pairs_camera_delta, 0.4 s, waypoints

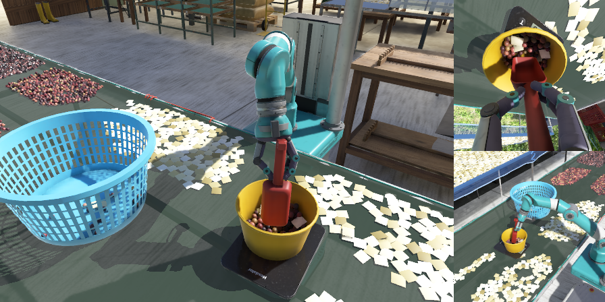R 105 49 699, 11 98 19, 99 -10 -4, 10, tips 0 -12 121, 10 8 122, -10 16 122. Camera 608, -2 -83 -55

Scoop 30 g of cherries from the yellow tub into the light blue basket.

position x=-13 y=+20 z=-2 rotation rx=-8.7 ry=+2.1 rz=+6.7 grip=-10 thumb thumb_x=+0 thumb_y=+23 thumb_z=-13 index index_x=+0 index_y=-9 index_z=-3 middle middle_x=+0 middle_y=-29 middle_z=-16
